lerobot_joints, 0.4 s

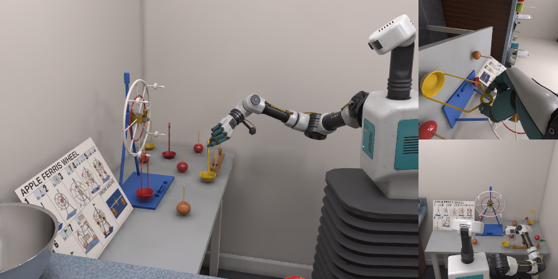R joints 23 58 99 98 -61 -107, 574 -386 176, 81 3 -58, -4 100 0, 12, tips 16 27 124, 16 64 125, 6 44 64, -10 41 57, -22 42 52. Torso joints 258. Base. Camera 604 1148 738, -2 -94 -34, -100 0 4
{"j1.pos": 23.0, "j2.pos": 57.8, "j3.pos": 99.0, "j4.pos": 98.0, "j5.pos": -60.7, "j6.pos": -107.0, "grip.pos": 13, "thumb_x.pos": 16.0, "thumb_y.pos": 26.7, "thumb_z.pos": 123.9, "index_x.pos": 15.5, "index_y.pos": 64.2, "index_z.pos": 125.0, "middle_x.pos": 6.3, "middle_y.pos": 44.0, "middle_z.pos": 63.6, "ring_x.pos": -10.0, "ring_y.pos": 41.3, "ring_z.pos": 56.9, "little_x.pos": -21.7, "little_y.pos": 41.6, "little_z.pos": 51.7, "t1.pos": 257.8, "forward.pos": 0.0, "left.pos": 0.0, "turn_left.pos": 0.0}

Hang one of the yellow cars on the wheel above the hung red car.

{"j1.pos": 30.4, "j2.pos": 50.7, "j3.pos": 109.9, "j4.pos": 79.4, "j5.pos": -65.8, "j6.pos": -84.5, "grip.pos": 0, "thumb_x.pos": 19.5, "thumb_y.pos": 58.4, "thumb_z.pos": 110.9, "index_x.pos": 20.5, "index_y.pos": 33.8, "index_z.pos": 111.0, "middle_x.pos": 6.3, "middle_y.pos": 45.0, "middle_z.pos": 62.3, "ring_x.pos": -10.2, "ring_y.pos": 43.5, "ring_z.pos": 55.6, "little_x.pos": -21.4, "little_y.pos": 41.6, "little_z.pos": 51.5, "t1.pos": 257.8, "forward.pos": 0.0, "left.pos": 0.0, "turn_left.pos": 0.0}
